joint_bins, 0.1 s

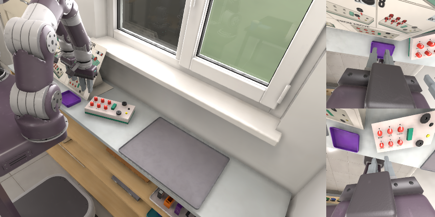R joints -35 17 35 96 0 31 9, 363 19 891, 1 0 -100, 44 -90 0, 22. L joints 0 18 38 101 0 24 0, 401 191 861, 0 0 -100, 0 -100 0, 22. Torso joints 683. Base. Camera -138 -718 1507, 66 40 -63, 60 -79 13

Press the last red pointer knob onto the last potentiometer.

126 119 125 133 128 135 130 61 128 128 128 128 128 128 128 61 128 128 128 128
